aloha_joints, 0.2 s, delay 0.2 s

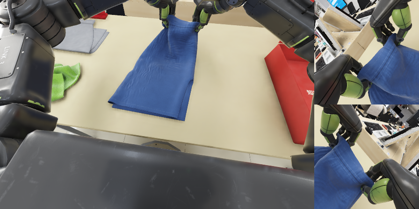R joints 89 30 -79 82 65 -62 34, 635 -83 108, 12 5 -99, 92 37 13, 3, tips 17 44 121, 22 63 126, 3 61 125, -13 56 122, -28 57 109. L joints 95 25 -87 75 75 -55 26, 642 47 108, 11 -6 -99, -86 49 -12, 0, tips 18 -46 121, 18 -63 126, 4 -59 126, -13 -54 122, -28 -55 110. Torso joints 260. Base. Head 9 63. Camera 86 9 428, 44 7 -89, 15 -99 0
[1.650, 0.436, -1.526, 1.315, 1.305, -0.955, 0.455, 0.00, 0.018, -0.046, 0.121, 0.018, -0.063, 0.126, 0.004, -0.059, 0.126, -0.013, -0.054, 0.122, -0.028, -0.055, 0.110, 1.557, 0.520, -1.379, 1.430, 1.127, -1.081, 0.595, 0.03, 0.017, 0.044, 0.121, 0.022, 0.063, 0.126, 0.003, 0.061, 0.125, -0.013, 0.056, 0.122, -0.028, 0.057, 0.109, 0.260, 0.000, 0.000, 0.000, 0.149, 1.101]

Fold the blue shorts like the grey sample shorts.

[1.713, 0.539, -1.513, 1.551, 1.178, -1.003, 0.633, 0.00, 0.020, -0.072, 0.106, 0.020, -0.039, 0.116, 0.005, -0.049, 0.121, -0.013, -0.054, 0.122, -0.028, -0.055, 0.110, 1.599, 0.611, -1.355, 1.651, 1.040, -1.147, 0.733, 0.00, 0.019, 0.071, 0.106, 0.020, 0.040, 0.117, 0.004, 0.050, 0.121, -0.013, 0.055, 0.122, -0.028, 0.057, 0.109, 0.260, 0.000, 0.000, 0.000, 0.150, 1.101]
